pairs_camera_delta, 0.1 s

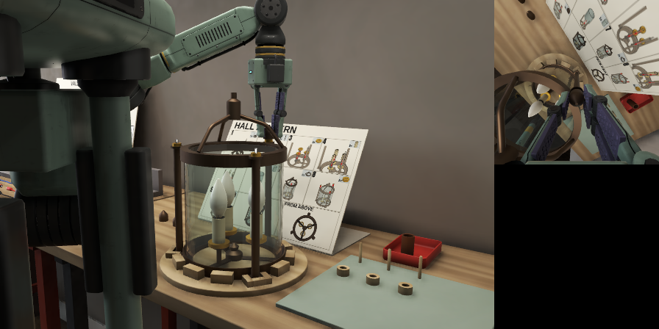R 47 -78 974, -1 98 18, 96 -4 27, 23. Base. Camera 367, 0 -98 -18

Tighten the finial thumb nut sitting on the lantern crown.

position x=+0 y=+0 z=+0 rotation rx=-0.2 ry=+28.6 rz=+4.6 grip=-4 | base forward=+0 left=+0 turn_left=+0.0
